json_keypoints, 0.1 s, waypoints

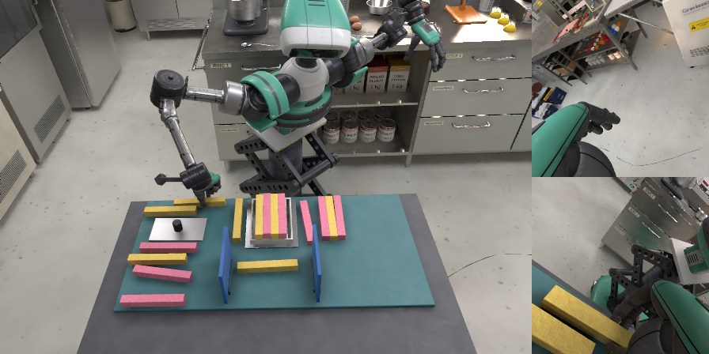R 162 -524 32, 0 0 -100, -74 67 0, 19, tips 15 28 124, 24 62 126, 7 63 126, -10 40 66, -21 39 60. L 337 312 249, 0 0 -100, -100 0 0, 96, tips 15 12 123, 21 -106 124, 4 -106 125, -13 -107 122, -28 -104 102. Base. Camera 1005 -956 933, -58 47 -66, 66 75 -5
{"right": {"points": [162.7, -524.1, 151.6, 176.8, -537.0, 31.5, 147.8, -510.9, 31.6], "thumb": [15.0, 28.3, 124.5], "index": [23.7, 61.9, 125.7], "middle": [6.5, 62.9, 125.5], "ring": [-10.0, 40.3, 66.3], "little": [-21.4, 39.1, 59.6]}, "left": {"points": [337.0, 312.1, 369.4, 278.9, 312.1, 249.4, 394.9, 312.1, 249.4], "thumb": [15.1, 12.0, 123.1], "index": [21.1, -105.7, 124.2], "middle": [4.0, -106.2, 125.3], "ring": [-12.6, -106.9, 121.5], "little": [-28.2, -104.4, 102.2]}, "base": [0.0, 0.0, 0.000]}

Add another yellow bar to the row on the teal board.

{"right": {"points": [162.8, -524.6, 170.8, 170.4, -531.3, 50.7, 154.2, -516.7, 50.9], "thumb": [16.0, 40.1, 121.6], "index": [22.7, 57.7, 124.0], "middle": [5.5, 57.9, 123.6], "ring": [-10.0, 40.3, 63.8], "little": [-20.9, 39.1, 57.1]}, "left": {"points": [338.1, 311.5, 369.5, 280.1, 311.5, 249.6, 396.1, 311.5, 249.5]}, "base": [-0.1, 0.1, 0.000]}
